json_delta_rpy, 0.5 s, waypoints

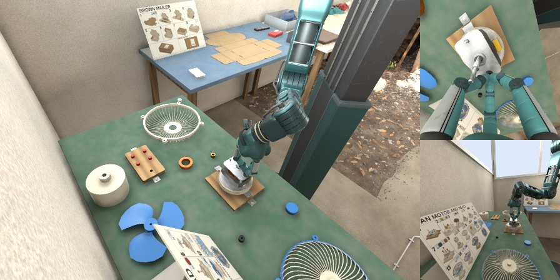R 226 315 905, -1 1 -100, -95 31 1, 0, tips 0 -7 152, 6 3 152, -5 3 152. Base. Camera 342 790 1479, 2 -72 -69, -100 -7 5

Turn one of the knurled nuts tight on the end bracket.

{"arm": {"position": {"x": 1.5, "y": -1.4, "z": -0.6}, "rotation": {"roll": -0.4, "pitch": -0.3, "yaw": 59.2}, "grip": 0.07, "thumb": {"thumb_x": 0.0, "thumb_y": 14.9, "thumb_z": -8.8}, "index": {"index_x": -20.0, "index_y": -12.0, "index_z": -14.0}, "middle": {"middle_x": 20.1, "middle_y": -12.1, "middle_z": -14.0}}}
